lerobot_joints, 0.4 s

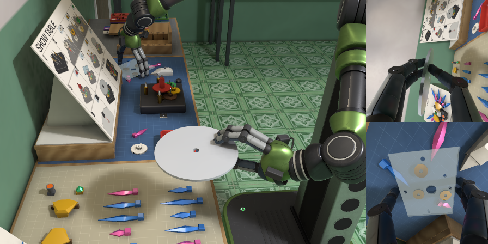R joints 10 24 38 -41 -34 -116, 592 -354 18, 0 0 -100, -71 71 0, 117, tips 0 -67 147, 12 67 148, -12 68 147. L joints 67 -13 77 61 -80 -115, 384 335 177, 88 -45 17, 15 -8 -98, 0, tips 0 9 144, 12 -7 146, -12 -6 146. Torso joints 825. Base. Camera 528 928 625, -9 -83 -56, -100 9 2
{"right_j1.pos": 10.2, "right_j2.pos": 23.6, "right_j3.pos": 37.9, "right_j4.pos": -41.3, "right_j5.pos": -34.0, "right_j6.pos": -115.8, "right_grip.pos": 93, "right_thumb_x.pos": 0.0, "right_thumb_y.pos": -66.8, "right_thumb_z.pos": 147.3, "right_index_x.pos": 11.5, "right_index_y.pos": 66.5, "right_index_z.pos": 147.7, "right_middle_x.pos": -11.5, "right_middle_y.pos": 68.4, "right_middle_z.pos": 147.4, "left_j1.pos": 66.6, "left_j2.pos": -13.3, "left_j3.pos": 77.0, "left_j4.pos": 61.3, "left_j5.pos": -80.3, "left_j6.pos": -114.7, "left_grip.pos": 0, "left_thumb_x.pos": 0.0, "left_thumb_y.pos": 8.7, "left_thumb_z.pos": 143.8, "left_index_x.pos": 11.5, "left_index_y.pos": -7.2, "left_index_z.pos": 145.5, "left_middle_x.pos": -11.5, "left_middle_y.pos": -6.4, "left_middle_z.pos": 145.6, "t1.pos": 825.2, "forward.pos": 0.0, "left.pos": 0.0, "turn_left.pos": 0.0}

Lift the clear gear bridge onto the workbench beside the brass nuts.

{"right_j1.pos": 10.2, "right_j2.pos": 23.4, "right_j3.pos": 38.4, "right_j4.pos": -41.0, "right_j5.pos": -34.2, "right_j6.pos": -116.2, "right_grip.pos": 100, "right_thumb_x.pos": 0.0, "right_thumb_y.pos": -74.8, "right_thumb_z.pos": 145.3, "right_index_x.pos": 11.5, "right_index_y.pos": 73.5, "right_index_z.pos": 146.8, "right_middle_x.pos": -11.5, "right_middle_y.pos": 74.4, "right_middle_z.pos": 146.4, "left_j1.pos": 66.6, "left_j2.pos": -13.3, "left_j3.pos": 77.0, "left_j4.pos": 61.3, "left_j5.pos": -80.3, "left_j6.pos": -114.8, "left_grip.pos": 0, "left_thumb_x.pos": 0.0, "left_thumb_y.pos": -16.4, "left_thumb_z.pos": 129.7, "left_index_x.pos": 11.5, "left_index_y.pos": 19.5, "left_index_z.pos": 129.0, "left_middle_x.pos": -11.5, "left_middle_y.pos": 17.0, "left_middle_z.pos": 132.1, "t1.pos": 825.2, "forward.pos": 0.2, "left.pos": -0.2, "turn_left.pos": 0.0}
